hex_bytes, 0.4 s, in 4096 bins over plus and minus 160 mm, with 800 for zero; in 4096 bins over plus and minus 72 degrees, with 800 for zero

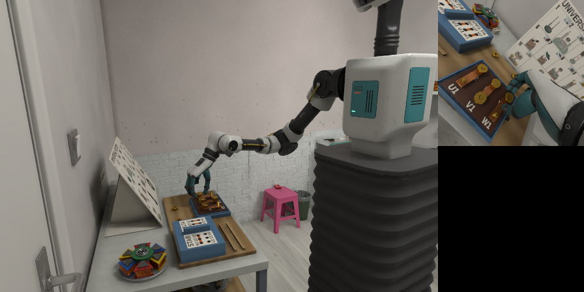R -89 429 1031, -1 100 1, -85 0 -53, 34, tips 15 23 125, 24 71 125, 6 72 126, -10 40 66, -21 39 59. Base. Camera 493, -1 23 97, 100 3 0

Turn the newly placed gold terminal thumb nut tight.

7EF7FA80E80C7FF3D3BDD80084F7F88007C98008007C47F8800800800800800800800800800
